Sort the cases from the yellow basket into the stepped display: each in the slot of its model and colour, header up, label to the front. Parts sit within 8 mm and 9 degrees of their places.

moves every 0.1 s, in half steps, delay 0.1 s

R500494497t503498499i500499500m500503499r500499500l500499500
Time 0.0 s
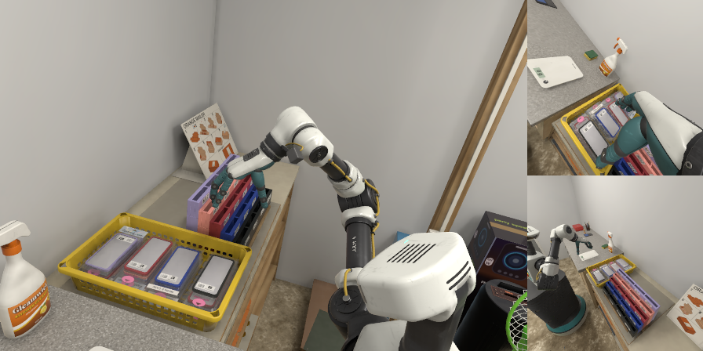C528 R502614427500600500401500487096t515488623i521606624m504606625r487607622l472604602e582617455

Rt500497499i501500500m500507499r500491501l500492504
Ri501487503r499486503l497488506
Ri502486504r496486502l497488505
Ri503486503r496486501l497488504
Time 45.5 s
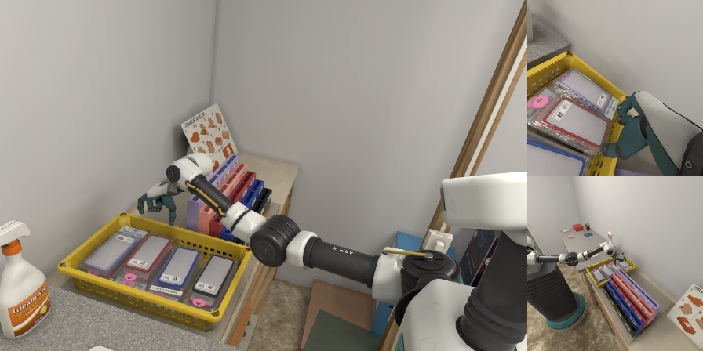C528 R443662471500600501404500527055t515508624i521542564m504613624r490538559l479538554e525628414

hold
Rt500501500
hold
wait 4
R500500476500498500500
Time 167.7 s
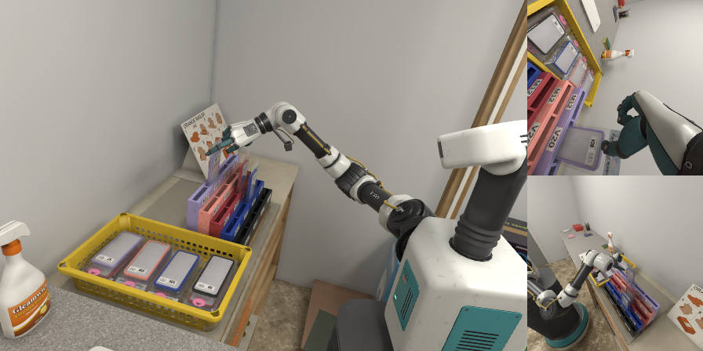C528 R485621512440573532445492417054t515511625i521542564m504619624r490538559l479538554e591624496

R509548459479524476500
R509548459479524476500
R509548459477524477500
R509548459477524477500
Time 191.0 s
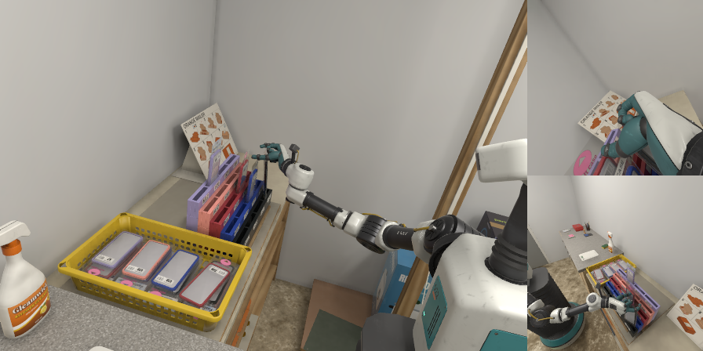C528 R515634559408516536532476592046t512505626i521543563m504589626r490538559l479538554e610655471

R503510497
R503512497
R501494499t498501500
R500492500t496501500m500493500
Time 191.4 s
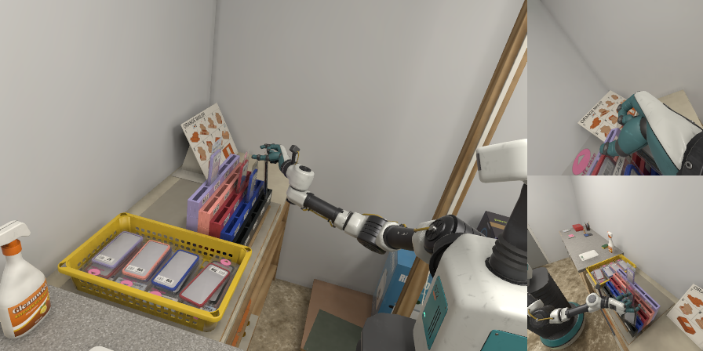C528 R515635559408515536532476592045t515506626i521542563m504590626r490537559l479538554e610655470

Rt495501500
Rt496503500
hold
Rt495504500m500494500
hold
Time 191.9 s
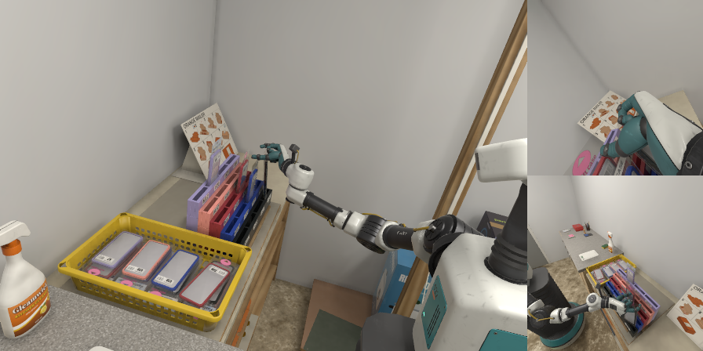C528 R515635560408516536532476592047t513504626i521542563m504590626r490537559l479538554e610655471

R501492499
R501486499
R500478497
R502472496
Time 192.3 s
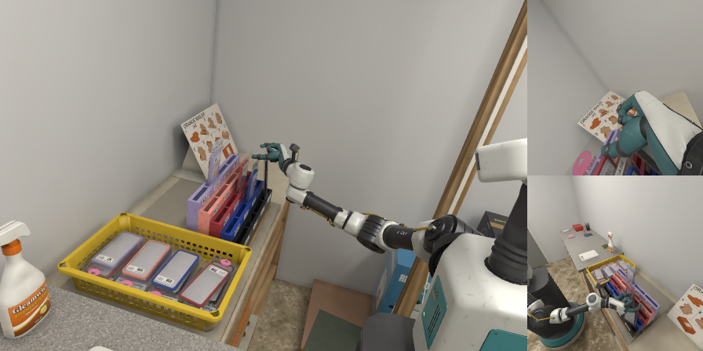C528 R515634560408516536532475592047t511505626i521542563m503590626r490537559l479538554e610655471

R502468496
R502472496
R502480496
R502486496
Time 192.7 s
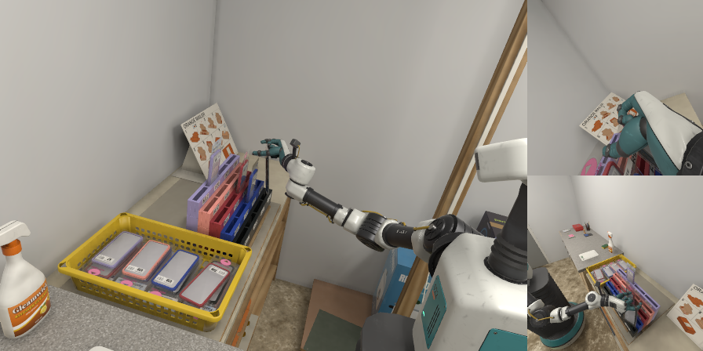C528 R515630560408516536532475591046t509505625i521542563m503590626r490538559l479538554e610653471

hold
hold
hold
R502494496
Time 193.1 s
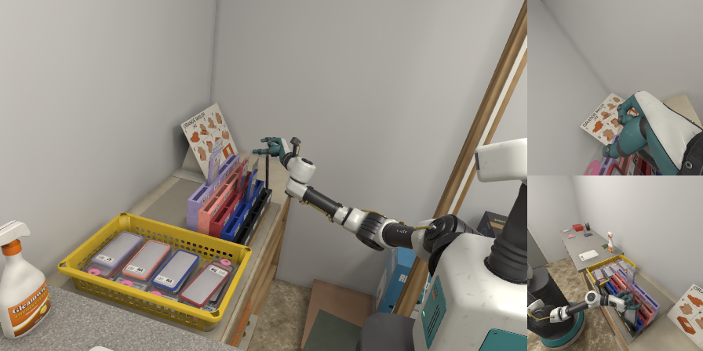C528 R515628560408516536532475591046t509505625i521542563m503590626r490537559l479538554e609653472

hold
R503492497e498506504
Re498510507
Re500516508
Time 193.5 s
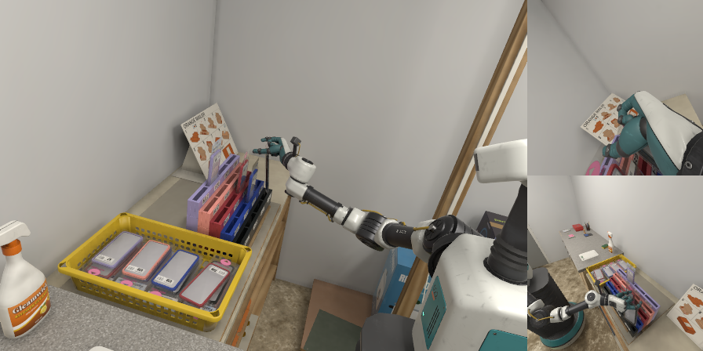C528 R515628560408516536532475591046t509505625i521542563m503590626r490537559l479538554e609653472

Re498516510
Re497520511
R502492496e498524513
Re498524515
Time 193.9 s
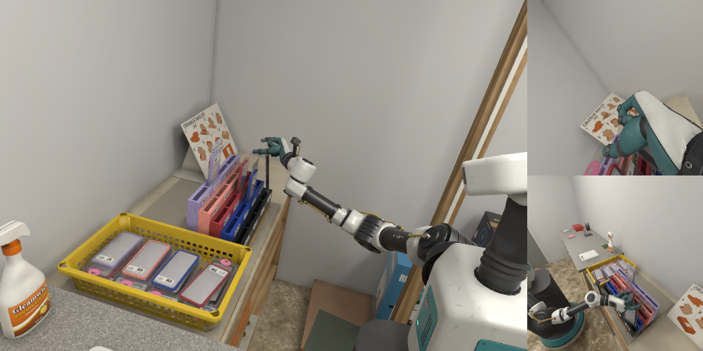C528 R515628560408516536532475592046t509505625i521542563m503590626r490537559l479538554e609657474

Re498526515
Re496524514
Re496524514
Re496524514
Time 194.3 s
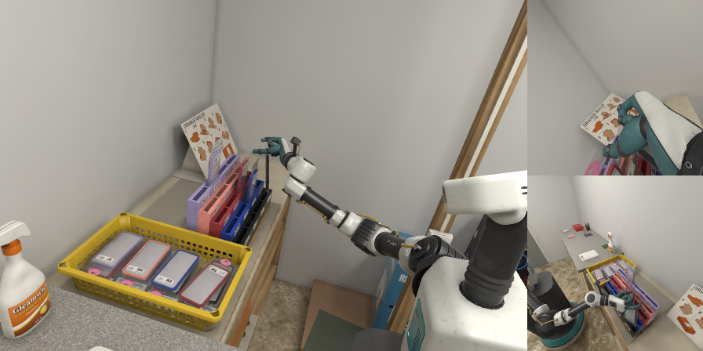C528 R515628560408516536532475592046t509505625i521542563m503590626r490538559l479538554e609662476

Re495524515
Re494524514
Re494524514
Re492524512
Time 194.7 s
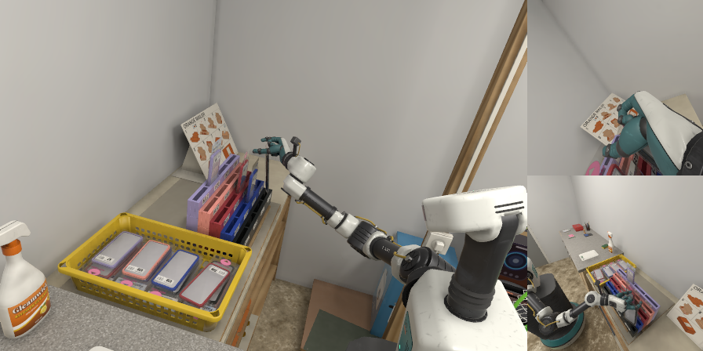C528 R515628560408516536532475592046t509505625i521542563m503590626r490538559l479538554e608667479

R502496496e492524512
Re492522509
Re493518507
R503494497e494512505
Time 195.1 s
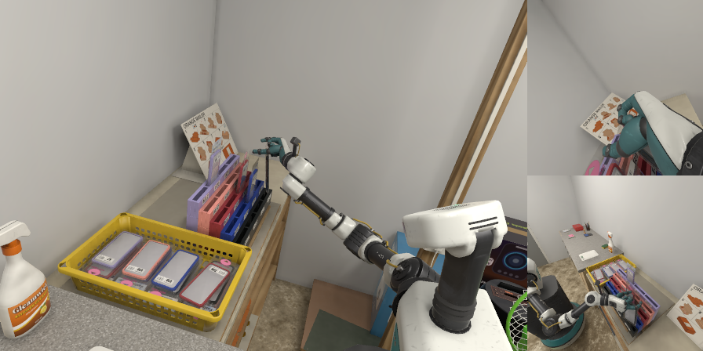C528 R515628560408516536532475592046t509505625i521542563m503590626r490537559l479538554e607672482

R503498497e496510504
hold
hold
hold
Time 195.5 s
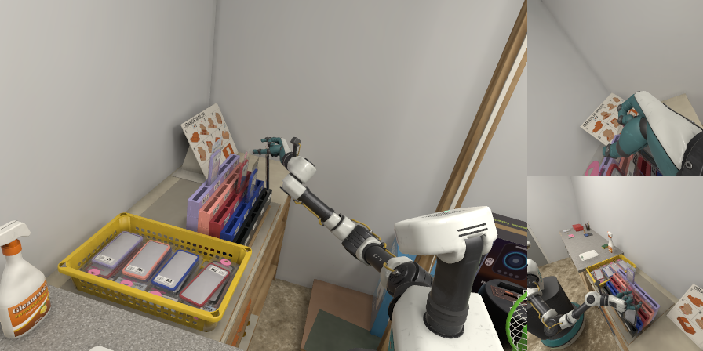C528 R515628560408516536532475592046t509505625i521542563m503590626r490538559l479538554e606674483

hold
hold
R501498499499502501500
R504498502
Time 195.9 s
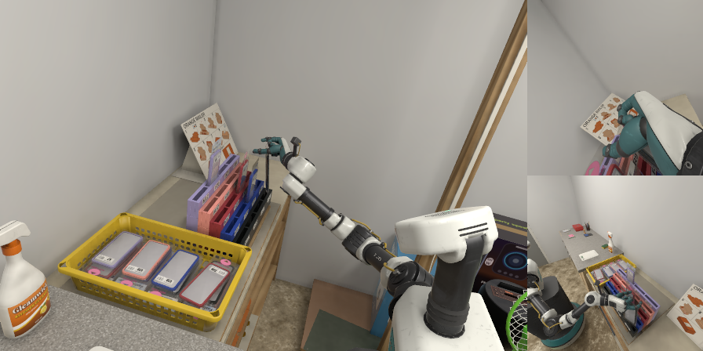C528 R515628560408516536532475591046t509505625i521542563m503590626r490537559l479538554e606674483

R507496505497506505500
R509496508495510507500
R511498512494514511500
R512496516494514511500
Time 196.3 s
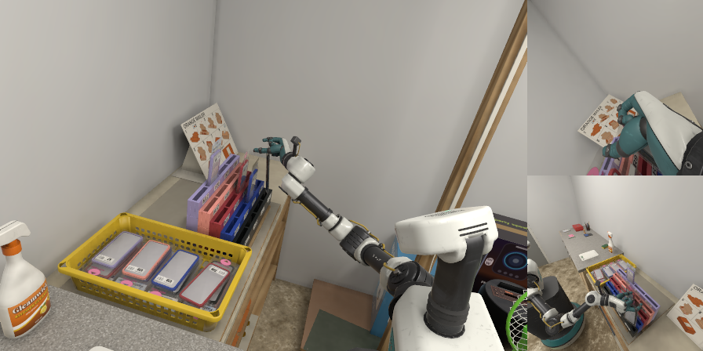C528 R516628562410513541537479590046t509505625i521542563m503590626r490538559l479538554e604675482

R512498516492514512500
R513494515492516512500
R513496515492516512500
R513496515492516512500
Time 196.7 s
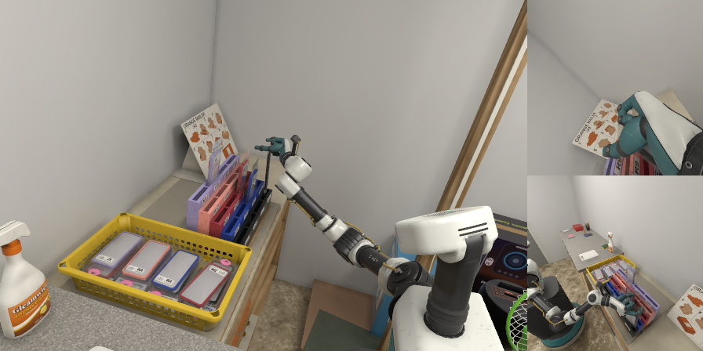C528 R519628566413508549548488587046t509505625i521542563m503590626r490538559l479538554e599676481

R513498515492514512500
R513496515492514512500
R512494513494514511500
R509496510494512508500
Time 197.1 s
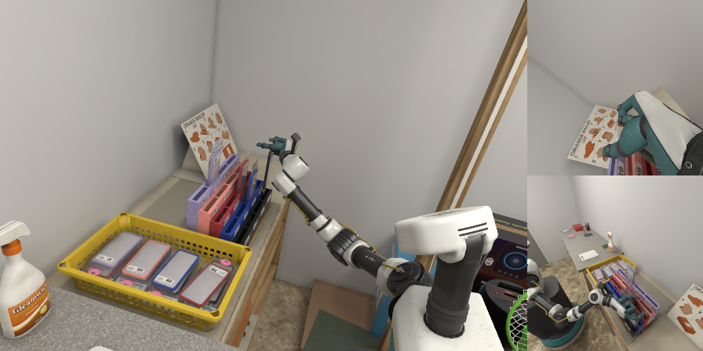C528 R521628570418504557557497582046t509505625i521542563m503590626r490538559l479538554e593677480

R507496507495510507500
R505496503497506505500
hold
hold
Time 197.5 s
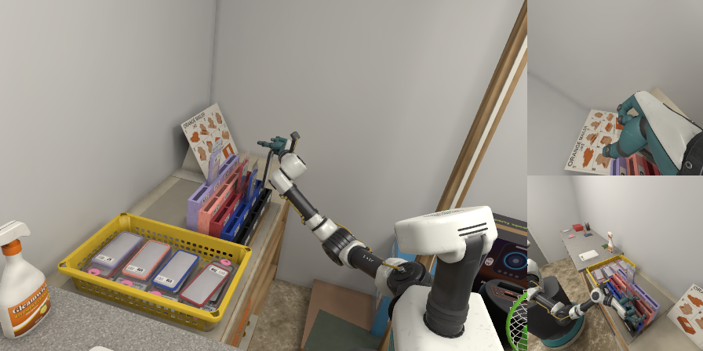C528 R522628572422502562562502578046t509505625i521542563m503590626r490537559l479538554e589676479

hold
R503498497500500497500
R506502497499500496500
R506504497499500496500
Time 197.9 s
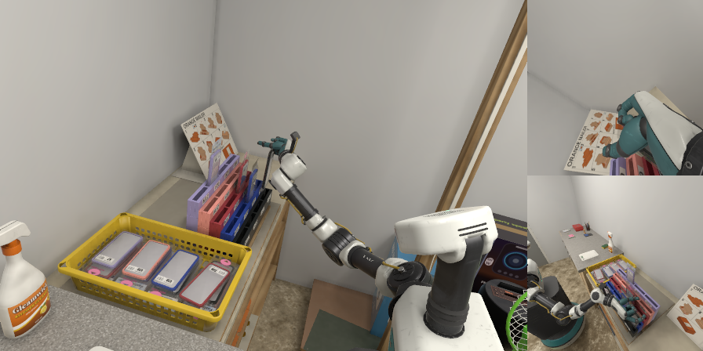C528 R523628572422503562562502578046t509505625i521542563m503590626r490538559l479538554e589676479

R506506497499500496500
R504508496
R504508496
R503508497
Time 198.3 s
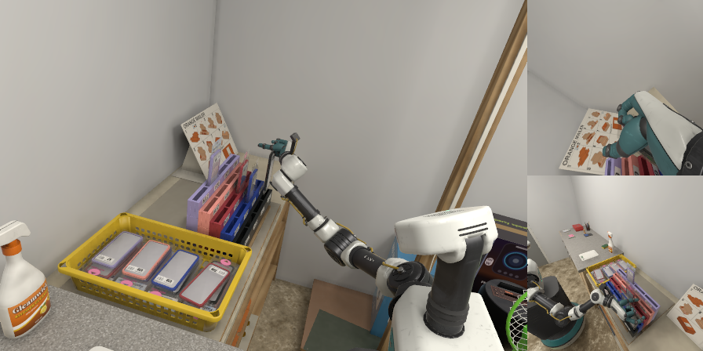C528 R523630572422505562562501578046t509505625i521542563m503590626r490538559l479538554e591677479

R503506497
R502508496
R502508496
R500508497
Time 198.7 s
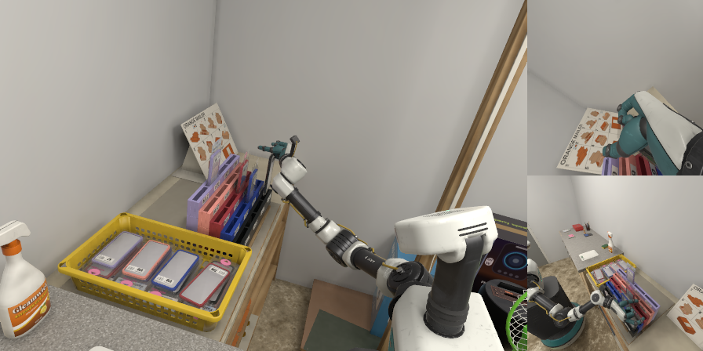C528 R523633572422505562562501578046t509505625i521542563m503590626r490537559l479538554e593678479

R501508499
R503506500
R504504502
R503502497504500499500
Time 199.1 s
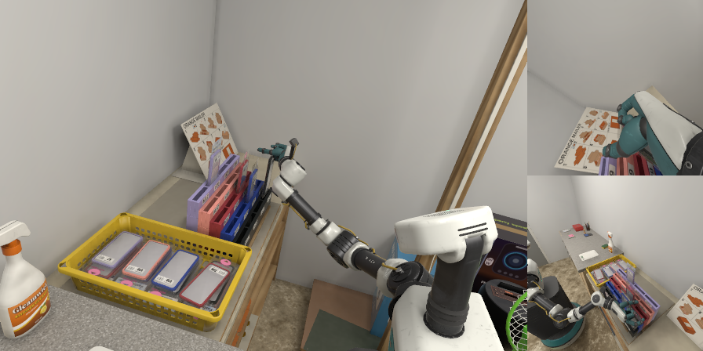C528 R523635573422505562562501578046t509505625i521542563m503590626r490538559l479538554e594679479

R502504493
R501504489507500499500
R499502487507500499500
R499504487
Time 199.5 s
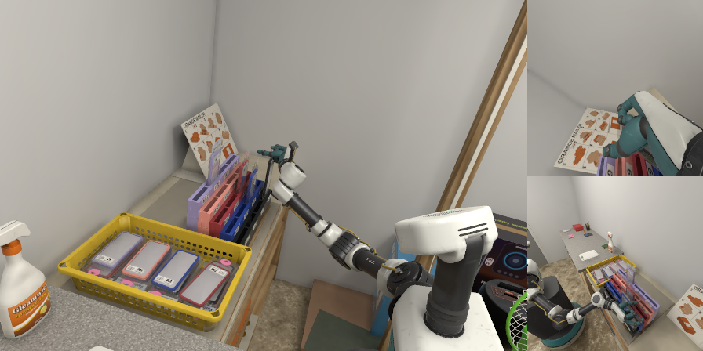C528 R523636572422504562562498578046t509505625i521542563m503590626r490538559l479538554e595680479

R499504487504500499500
R499502487506500497500
R498502489507500499500
R499504490
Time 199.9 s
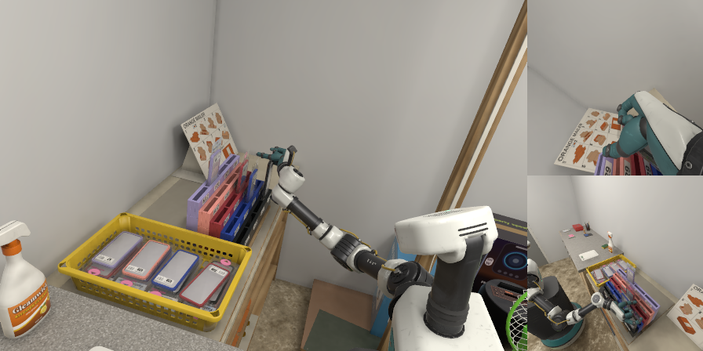C528 R523638570422503562562494578046t509505625i521542563m503590626r490538559l479538554e597681478

R499508493
R500508494501500499500
R502508496
R504508496
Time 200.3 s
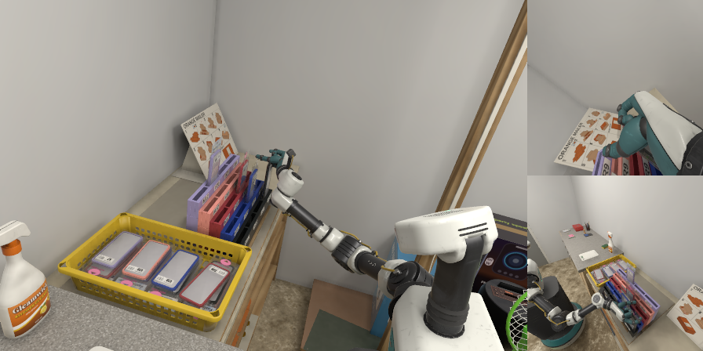C528 R522640569422502562562493578046t509505625i521542563m503590626r490537559l479538554e598682478

R504506496
R503508497
R503508497
R503508497
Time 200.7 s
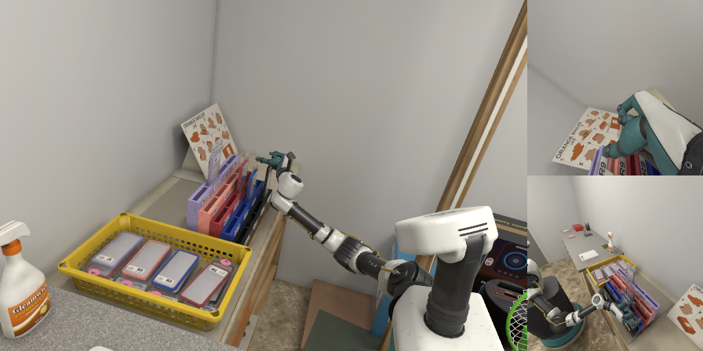C528 R523643569422502563562493578046t509505625i521542563m503590626r490538559l479538554e600683478

R502506496
R502508496
R502508496
R503508497
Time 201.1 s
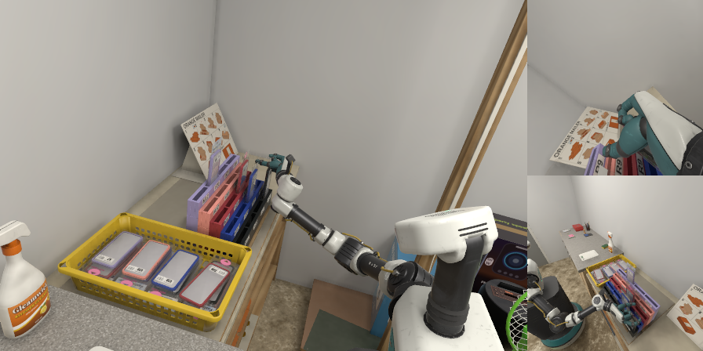C528 R523645569422502563562493578046t509505625i521542563m503590626r490538559l479538554e601684478

R503506497
R503508497
R500508497
R500508497
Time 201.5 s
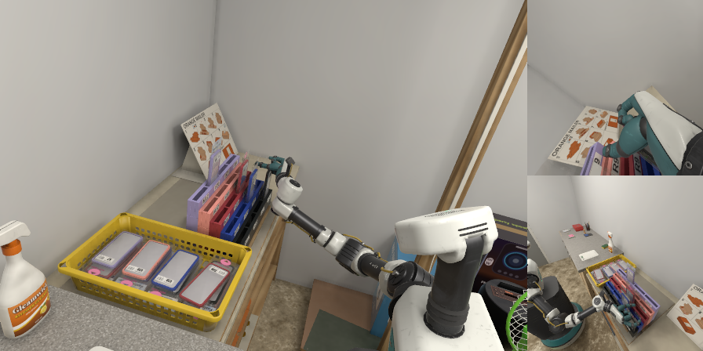C528 R523648569422502563562493578046t509505625i521542563m503590626r490538559l479538554e602684478

R502506496
R503504497
R503504497
R501496499
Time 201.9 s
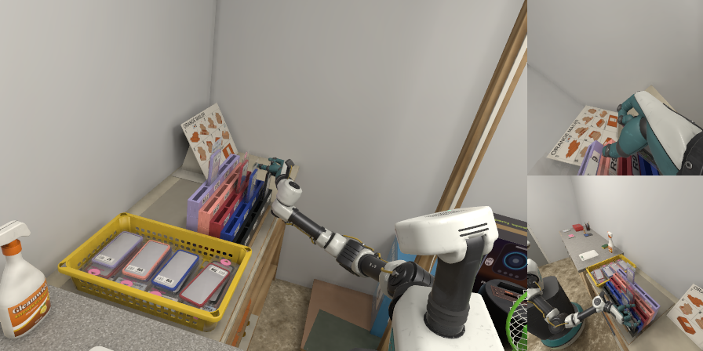C528 R523649568422502562562493578047t510505625i521542563m503590626r490538559l479538554e602685477

hold
R501494499
hold
hold
hold
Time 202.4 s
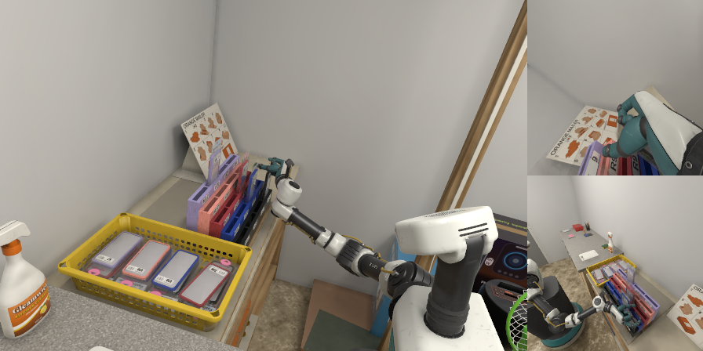C528 R523649569422502563562493578047t509505625i521542563m503590626r490537559l479538554e602685477

Rt510489498m500511500
Rt511488498
Rt511489497m500511499
Rt503496499m500510499
Rt497501500m500506499
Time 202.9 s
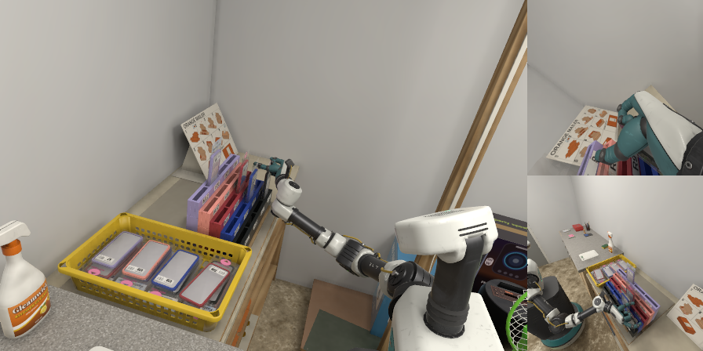C528 R523649569422502563562493578063t521494623i521542563m503602626r490538559l479538554e602685477

Rt494504501m500502499
hold
hold
hold
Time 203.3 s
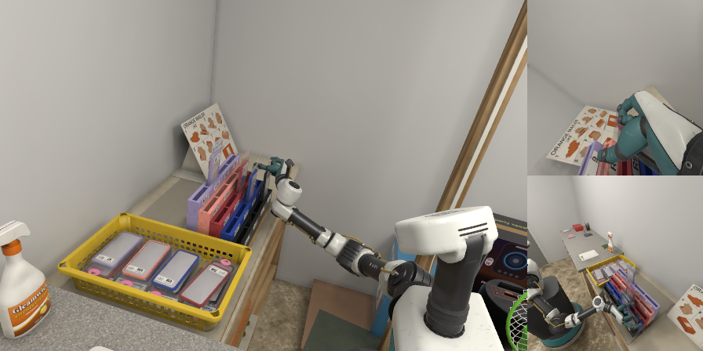C528 R523649569422502562562493578062t515497624i521542563m503605625r490538559l479538554e602685477

R504482496
R509466495
R516452494
R522448491
R525450491m501500500
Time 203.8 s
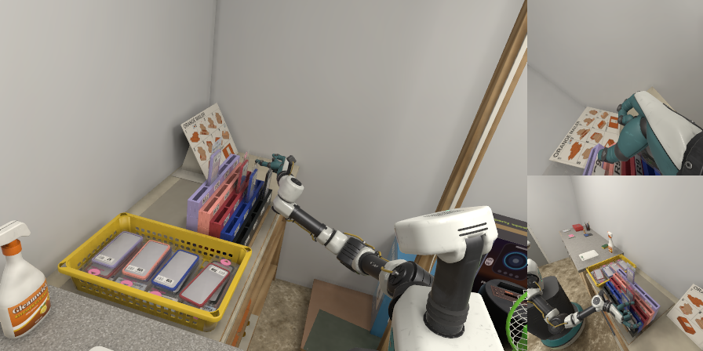C528 R524644568422502562562493578062t515497624i521542563m503605625r490537559l479538554e603683478

R522458491
R516474494
hold
hold
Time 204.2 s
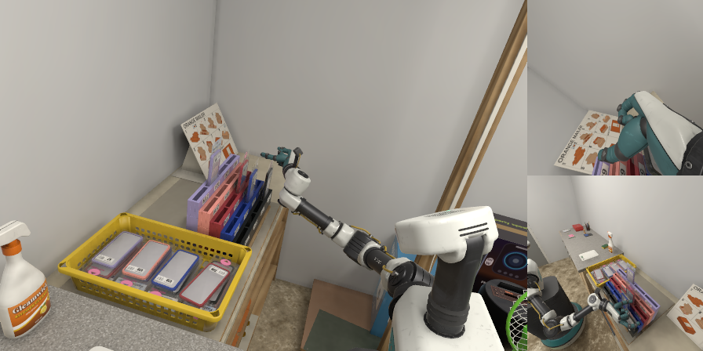C528 R528637567422502562562493578062t515497624i521542563m504605625r490538559l479538554e608678481

R500496497
hold
hold
R504490496
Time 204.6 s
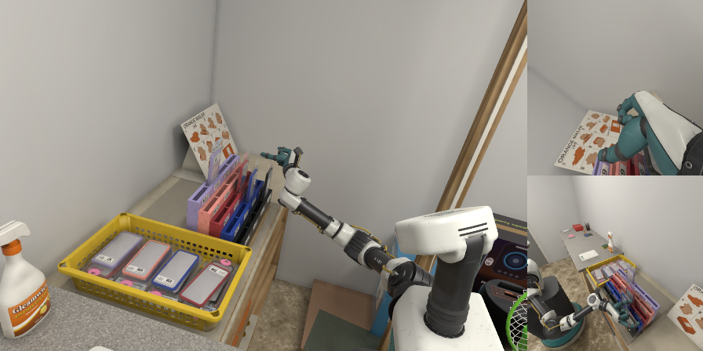C528 R528637567422502562562493578062t515497624i521542563m504605625r490538559l479538554e608678481

R504478496e499488499
R506462497501500501500e495476494
R504448496e488466489
R504442496e484462488
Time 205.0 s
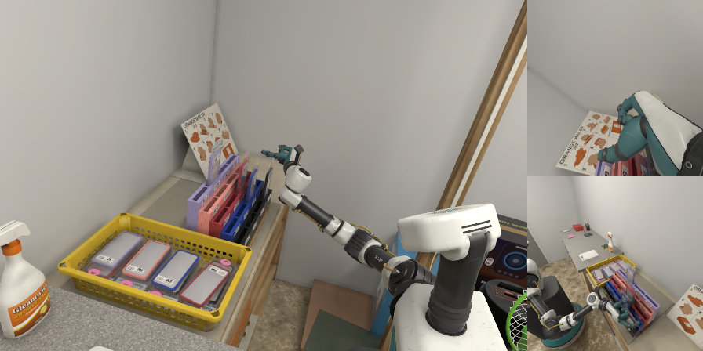C528 R528633567422501562562493578062t515497624i521542563m504605625r490538559l479538554e608675481

R502438496e481460488
R500446497e485460489
R500452497e488460489
R500452497e489460491
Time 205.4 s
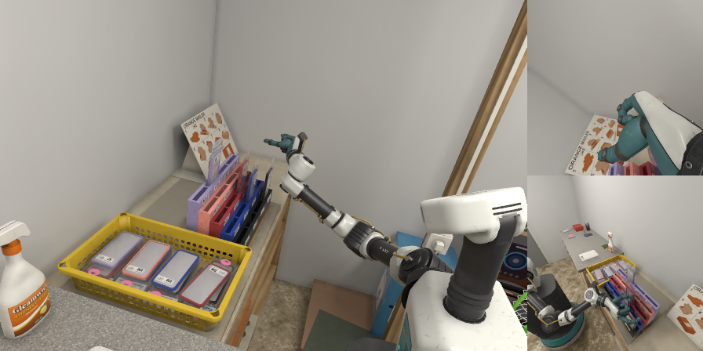C528 R529622567422501562562493578062t515497624i521542563m504605625r490538559l479538554e605667479

R502454496e492460491
R502458496e495460491
R500456497e493458493
R500452497e492456491
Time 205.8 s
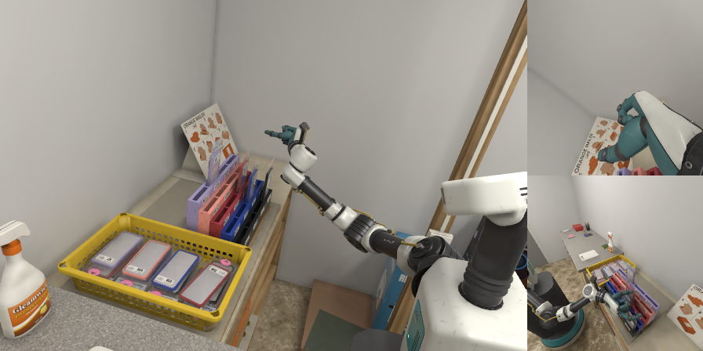C528 R529613567422501562562493578062t515497624i521542563m504605625r490537559l479538554e603659477

R500454497e493456493
R500456497e495456494
R500458497e496456493
R500468497e500458492
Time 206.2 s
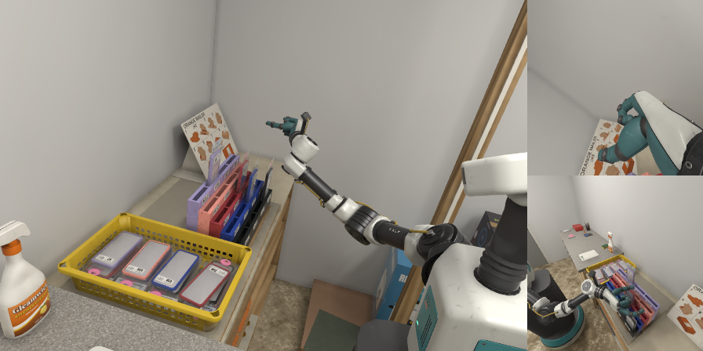C528 R528604567422501563562493578062t515497624i521542563m504605625r490538559l479538554e601650475

R500480497e502472496
R500492497499500499500
hold
hold
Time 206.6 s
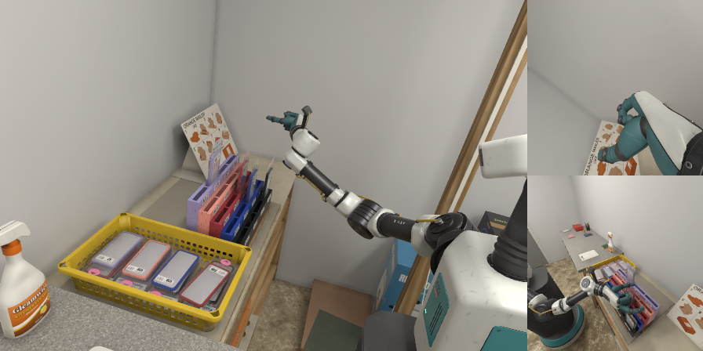C528 R528601567422502562562493578062t515497624i521542563m504605625r490538559l479538554e601644474

hold
hold
hold
B503507503
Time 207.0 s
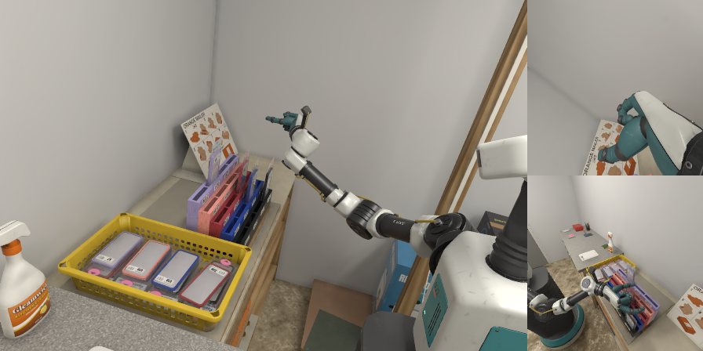C528 R528601567422502562562493578062t515497624i521542563m504605625r490538559l479538554e601645474

B508521509
B514536516
B518547521
B521552523
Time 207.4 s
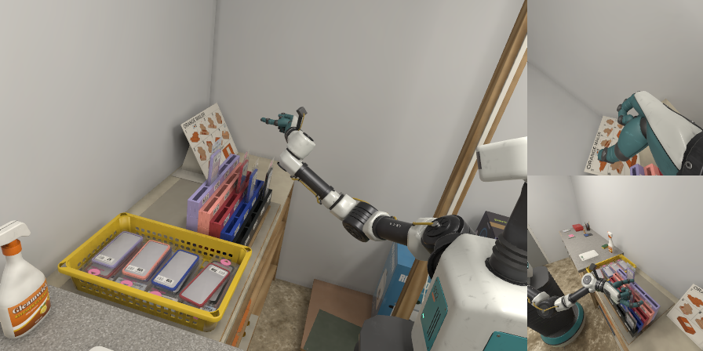C528 R520601560420502561560493580062t515497624i521542563m504605625r490538559l479538554e594645467

B519548521
B515538517
B508521510
hold
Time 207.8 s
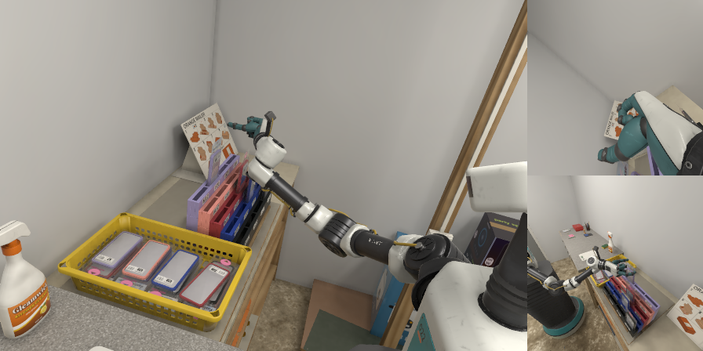C528 R492600534417502556555492583062t515497624i521542563m504605625r490538559l479538554e575645449

hold
hold
R497496494
hold
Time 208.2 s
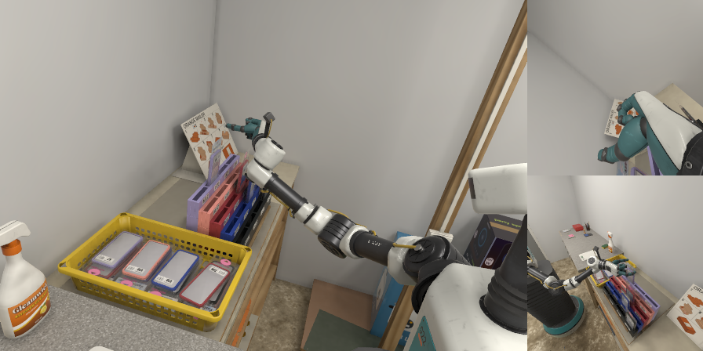C528 R494601536417502555555494583062t515497624i521542563m504605625r490538559l479538554e574644448

hold
hold
hold
hold
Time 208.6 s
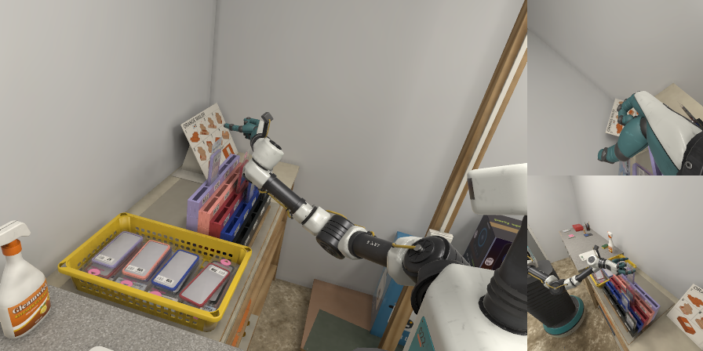C528 R492600533417502555555493583062t515497624i521542563m504605625r490538559l479538554e573645447

hold
R495496488500496494500
R484498479502492487500
R476500470503486479500
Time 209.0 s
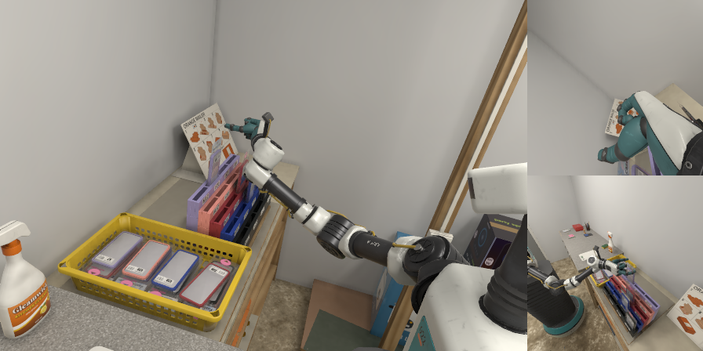C528 R492601534416503555554492584062t515497624i521542563m504605625r490538559l479538554e573644447

R471502467503484473500
R465502461503480468500
R461504460503480468500
R461502457505478466500
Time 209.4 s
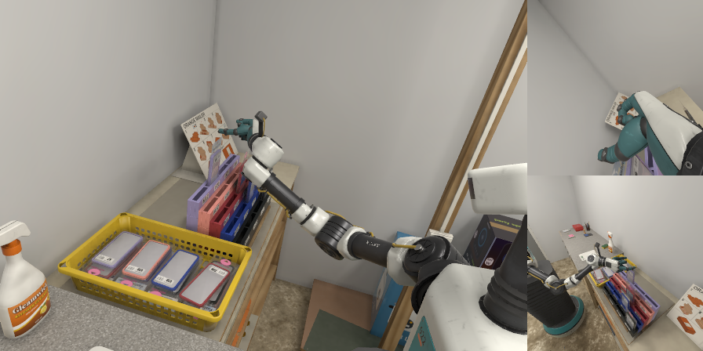C528 R486603527413518546543482589062t515497624i521542563m504605625r490538559l479538554e572645446

R461504457505478466500
R463504455505476466500
R463506455505476466500
R464506454506476468500
